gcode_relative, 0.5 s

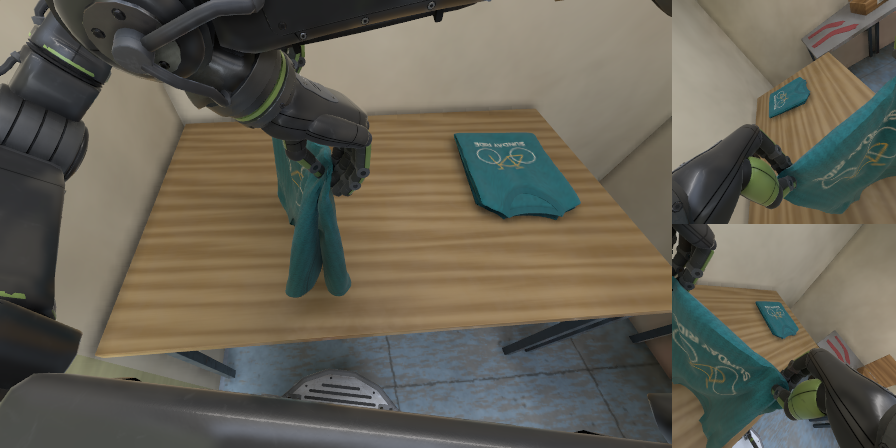R 337 49 387, 0 0 -100, 59 -80 0, 0, tips 26 48 120, 23 65 127, 7 55 125, -12 51 122, -27 53 109. L 551 140 385, -1 1 -100, -40 92 2, 2, tips 15 -30 124, 21 -47 124, 5 -48 126, -13 -47 121, -28 -49 110. Base. Head 6 54. Camera 96 10 628, 58 6 -82, 10 -100 0

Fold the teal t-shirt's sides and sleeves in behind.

T1 G91 G1 X23.2 Y-44.0 Z16.7 A-0.1 B-0.3 C14.3 S0.0
T1 M100 (middle) -0.8 0.6 0.9
T1 M100 (little) -0.1 -1.0 0.0
T2 G91 G1 X-8.3 Y7.5 Z16.6 A-0.2 B-0.3 C14.2 S0.3
